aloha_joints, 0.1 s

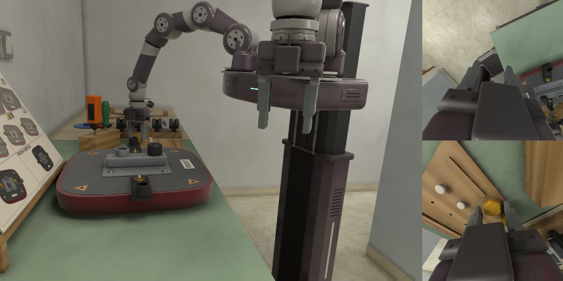R joints 49 60 29 65 0 27 -98, 354 -530 846, 0 0 -100, 75 -66 0, 50. L joints 42 15 16 119 0 29 3, 298 403 1074, 0 1 -100, 70 -71 0, 58. Torso joints 822. Base. Camera 606 806 1156, -40 -89 -23, -92 40 4
[0.735, 0.267, 0.287, 2.072, -0.006, 0.511, 0.052, 0.61, 0.861, 1.040, 0.499, 1.134, -0.003, 0.469, -1.706, 0.53, 0.822, 0.000, 0.000, 0.000]

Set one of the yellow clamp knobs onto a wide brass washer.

[0.736, 0.267, 0.287, 2.073, -0.006, 0.510, 0.050, 0.61, 0.862, 1.065, 0.500, 1.118, -0.003, 0.457, -1.706, 0.53, 0.822, 0.000, 0.000, 0.000]
